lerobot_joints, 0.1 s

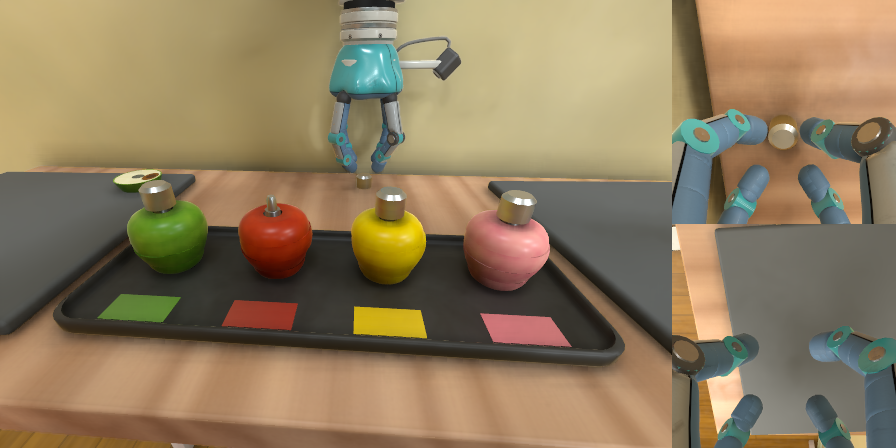R joints 106 89 -92 137 108 -79 117, 315 -292 126, -1 0 -100, 63 -77 0, 45, tips 0 -29 123, 29 0 123, 0 29 123, -29 0 123. L joints 100 5 -87 41 -75 81 -87, 534 -51 38, -1 -2 -100, -77 -63 2, 31, tips 0 22 123, 23 0 123, 0 -23 123, -22 0 123. Torso joints 388. Base. Head -2 30. Camera 168 -3 154, 86 -3 -50, -3 -100 0
{"right_j1.pos": 105.8, "right_j2.pos": 88.9, "right_j3.pos": -92.0, "right_j4.pos": 137.4, "right_j5.pos": 107.8, "right_j6.pos": -78.8, "right_j7.pos": 117.0, "right_grip.pos": 35, "right_thumb_x.pos": 0.0, "right_thumb_y.pos": -29.0, "right_thumb_z.pos": 122.9, "right_index_x.pos": 29.1, "right_index_y.pos": 0.0, "right_index_z.pos": 123.3, "right_middle_x.pos": 0.0, "right_middle_y.pos": 29.2, "right_middle_z.pos": 123.2, "right_ring_x.pos": -28.8, "right_ring_y.pos": 0.0, "right_ring_z.pos": 123.2, "left_j1.pos": 99.8, "left_j2.pos": 4.6, "left_j3.pos": -87.3, "left_j4.pos": 40.8, "left_j5.pos": -75.3, "left_j6.pos": 81.5, "left_j7.pos": -86.6, "left_grip.pos": 25, "left_thumb_x.pos": 0.0, "left_thumb_y.pos": 22.1, "left_thumb_z.pos": 122.9, "left_index_x.pos": 22.7, "left_index_y.pos": 0.0, "left_index_z.pos": 123.0, "left_middle_x.pos": 0.0, "left_middle_y.pos": -22.6, "left_middle_z.pos": 123.4, "left_ring_x.pos": -22.1, "left_ring_y.pos": 0.0, "left_ring_z.pos": 123.0, "t1.pos": 388.2, "forward.pos": 0.0, "left.pos": 0.0, "turn_left.pos": 0.0, "pan.pos": -1.9, "tilt.pos": 30.1}

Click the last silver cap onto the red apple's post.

{"right_j1.pos": 105.8, "right_j2.pos": 88.9, "right_j3.pos": -92.0, "right_j4.pos": 137.4, "right_j5.pos": 107.8, "right_j6.pos": -78.8, "right_j7.pos": 117.0, "right_grip.pos": 36, "right_thumb_x.pos": 0.0, "right_thumb_y.pos": -28.2, "right_thumb_z.pos": 123.0, "right_index_x.pos": 29.5, "right_index_y.pos": 0.0, "right_index_z.pos": 123.4, "right_middle_x.pos": 0.0, "right_middle_y.pos": 28.6, "right_middle_z.pos": 123.3, "right_ring_x.pos": -28.3, "right_ring_y.pos": 0.0, "right_ring_z.pos": 122.9, "left_j1.pos": 98.4, "left_j2.pos": 3.7, "left_j3.pos": -87.9, "left_j4.pos": 39.7, "left_j5.pos": -75.9, "left_j6.pos": 80.3, "left_j7.pos": -87.1, "left_grip.pos": 23, "left_thumb_x.pos": 0.0, "left_thumb_y.pos": 20.1, "left_thumb_z.pos": 122.9, "left_index_x.pos": 20.7, "left_index_y.pos": 0.0, "left_index_z.pos": 123.0, "left_middle_x.pos": 0.0, "left_middle_y.pos": -20.1, "left_middle_z.pos": 123.4, "left_ring_x.pos": -20.0, "left_ring_y.pos": 0.0, "left_ring_z.pos": 123.0, "t1.pos": 388.2, "forward.pos": 0.0, "left.pos": 0.0, "turn_left.pos": 0.0, "pan.pos": -1.7, "tilt.pos": 30.0}
